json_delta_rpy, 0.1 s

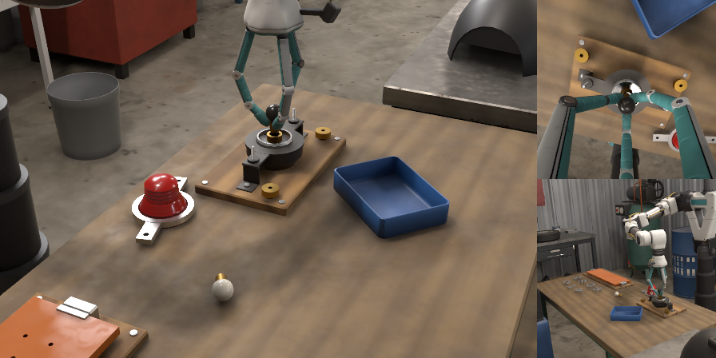R 496 114 86, 0 1 -100, -27 -96 -1, 9, tips 0 -11 198, 10 6 199, -9 6 199. Camera 892 -820 577, -34 79 -51, 92 39 -1

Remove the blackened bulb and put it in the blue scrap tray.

{"arm": {"position": {"x": 2.9, "y": -0.7, "z": 3.9}, "rotation": {"roll": 0.6, "pitch": -0.5, "yaw": -1.0}, "grip": 0.00}}
